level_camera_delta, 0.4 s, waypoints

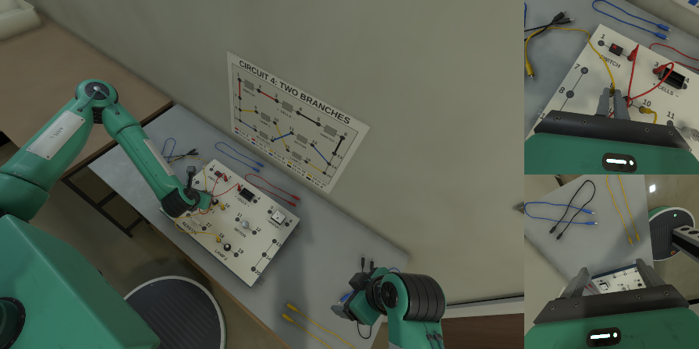R 250 644 76, -12 98 13, -73 0 -68, 90. L -160 831 432, 20 81 56, 94 0 -33, 9. Base. Camera 898, 5 84 53, 100 -6 0

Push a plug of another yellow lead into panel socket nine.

R500500500 L500510499504500499491 B500500500
